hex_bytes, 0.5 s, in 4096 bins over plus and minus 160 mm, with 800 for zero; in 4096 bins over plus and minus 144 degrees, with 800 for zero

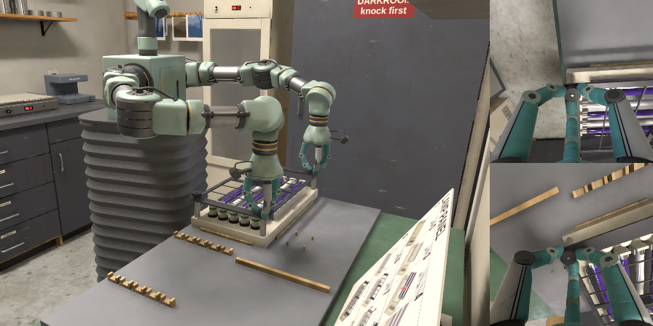R 53 399 867, 0 100 1, -15 -1 99, 17, tips 0 -22 146, 11 8 145, -10 10 146. L 239 397 1190, 0 100 0, -5 0 -100, 18, tips 0 18 146, 12 -10 145, -15 -8 145. Base. Camera 1359, 1 30 95, 100 -2 0

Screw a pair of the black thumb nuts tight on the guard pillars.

7F38357FC7FC8017AEDB88008037F381C80280E7F57EE8008048017FC7FF8007B6DAD80080080081981D7FC8047ED804800800800
